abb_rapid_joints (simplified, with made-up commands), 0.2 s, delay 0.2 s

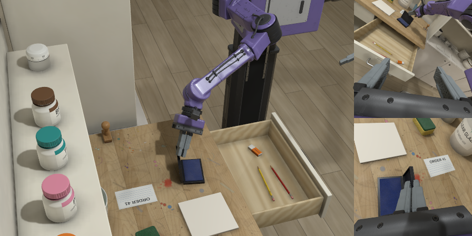R joints 99 -14 -65 91 133 -44 95, 587 -578 233, 55 -41 -73, -18 -91 38, 5. L joints 133 37 27 101 44 -62 108, 498 78 364, -7 -91 -40, -90 -11 42, 94. Torso joints 785. Camera 1687 -932 1390, -72 22 -66, 28 96 1
T_ROB_R: MoveAbsJ [99.4,-13.7,-64.8,90.9,133.4,-43.8,94.8], v10, fine, tool0;
T_ROB_R: g_MoveTo 5.5;
T_ROB_L: MoveAbsJ [133.4,36.9,26.8,101.1,44.3,-61.8,108.2], v10, fine, tool0;
T_ROB_L: g_MoveTo 94.0;
Set_torso [784.8];

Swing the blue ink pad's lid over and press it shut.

T_ROB_R: MoveAbsJ [98.8,-22.4,-62.3,94.7,133.5,-29.1,85.5], v200, fine, tool0;
T_ROB_R: g_MoveTo 34.4;
T_ROB_L: MoveAbsJ [133.3,36.9,26.8,101.2,44.2,-61.7,108.0], v10, fine, tool0;
Set_torso [785.7];
